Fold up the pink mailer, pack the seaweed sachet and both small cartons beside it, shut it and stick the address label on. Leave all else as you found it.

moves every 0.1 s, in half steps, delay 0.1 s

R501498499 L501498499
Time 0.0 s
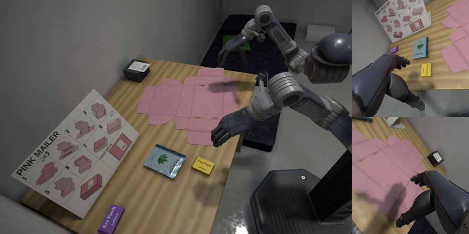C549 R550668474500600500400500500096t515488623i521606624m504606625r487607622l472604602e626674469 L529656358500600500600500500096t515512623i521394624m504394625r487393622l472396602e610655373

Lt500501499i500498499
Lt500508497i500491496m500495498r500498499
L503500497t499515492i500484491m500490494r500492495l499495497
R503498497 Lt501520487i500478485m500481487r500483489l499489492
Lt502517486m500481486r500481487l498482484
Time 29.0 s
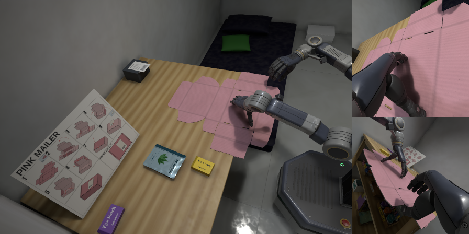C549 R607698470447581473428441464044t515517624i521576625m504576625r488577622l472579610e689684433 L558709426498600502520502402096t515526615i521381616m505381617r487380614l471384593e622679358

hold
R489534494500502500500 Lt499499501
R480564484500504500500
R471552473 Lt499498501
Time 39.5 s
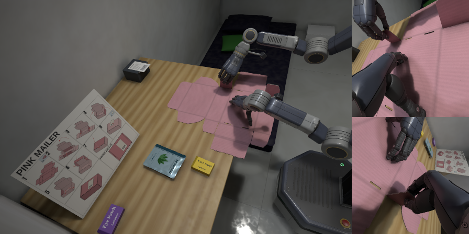C549 R544696473466593515455498410004t515535624i521554626m504555625r487553622l472558610e641661469 L557709427498600501521502402096t515525615i521381616m504381617r487380614l471384593e621679358

Rt501509497i500496498m500499499r500497499
Rt502516494i499492496m500498498r501496498 Lt498501500
Rt502519493i499494496m500497498
Rt502521492i499493496m500495498
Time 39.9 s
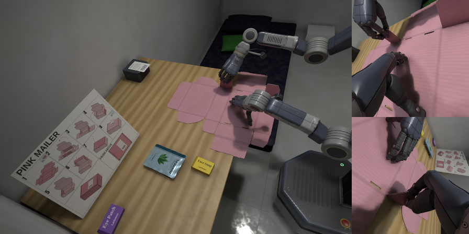C549 R544696473466593515456498410000t515536624i521549625m504552624r487552622l472551609e641661469 L557709427498600502521502402096t515525615i521381616m504381617r487380614l471384593e621679358

Rt502520493i500492496l501498500
Ri500491496
Lt499500500m501505504
hold
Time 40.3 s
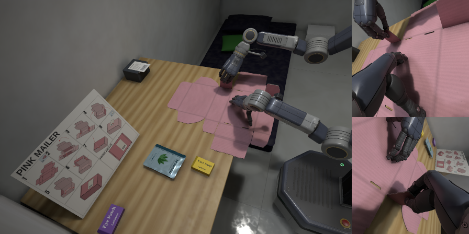C549 R544696473466593515456498410000t515538624i521550625m504552624r488553622l473549609e641661469 L557709427498600502521502402096t515526616i521381616m504381617r487380614l471384593e621679358

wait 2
R505498496 Lm501505504
R520490490499502498500
R534486484498502496500
R541490479498500494500
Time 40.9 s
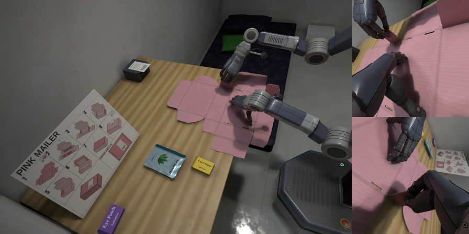C549 R545695472466593516455498411000t514537624i520550625m504552624r488552622l473549609e643663469 L557709427498600502521502402096t515526616i521381616m504381617r487380614l471384593e621679358

R544496480498500494500e530522499 Lm499504504
R545504477498500494500e533522497
R545512477t506519493 Lt499499500m497504504
R543522478498500494500 Lm496504504
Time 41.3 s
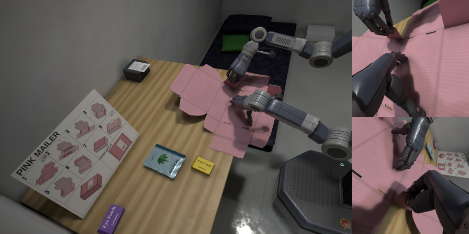C549 R553694469468593515455499411000t512537624i520550625m504551624r488551622l473549609e649668468 L558709427498600502520502402096t515526615i521381616m507381617r487380614l471384593e622679358

R539532479497500493500
R534540484497500493500
R528540489497500493500t508519493i499489495m501496498r500499500 Lt501500500m496504503
R515528494 Lm496504503
